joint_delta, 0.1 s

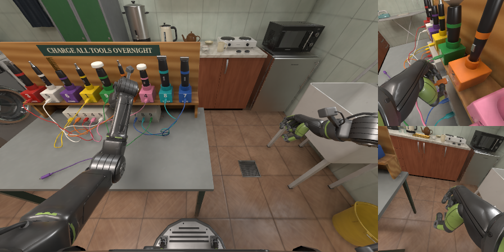R joints -9 127 -23 119 50 0 103, 440 -374 166, 16 43 -89, 96 -26 4, 16, tips 17 25 107, 17 69 108, 7 43 74, -10 40 66, -21 39 59. L joints 50 9 -10 77 -25 -97 91, 657 339 152, 50 1 -87, -3 -100 -3, 4, tips 19 -33 107, 18 -58 110, 6 -46 62, -10 -43 55, -22 -42 50. Torso joints 386. Base. Head 0 46. Camera 103 -1 556, 69 0 -72, 0 -100 0

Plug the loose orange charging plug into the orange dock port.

Rt499500500i500500500m500500500r500500500l500500500 L499500501501501502500496t502482490i504518488m500500500r500500500l500500500 B500500500 E499500
